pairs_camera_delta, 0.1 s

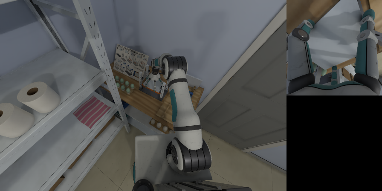R 103 -116 1089, 0 57 82, -54 69 -49, 147, tips 0 -84 147, 99 -32 141, 47 65 148, -46 65 148, -96 -31 142. Base. Camera 952, 0 -57 -82

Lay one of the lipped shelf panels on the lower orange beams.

position x=+0 y=+3 z=+4 rotation rx=+0.1 ry=+0.0 rz=+0.0 grip=-15 thumb thumb_x=+1 thumb_y=+21 thumb_z=+3 index index_x=+1 index_y=+0 index_z=-1 middle middle_x=-2 middle_y=-14 middle_z=+2 ring ring_x=+0 ring_y=-15 ring_z=+2 little little_x=+7 little_y=+2 little_z=+4 | base forward=+0 left=+0 turn_left=+0.0
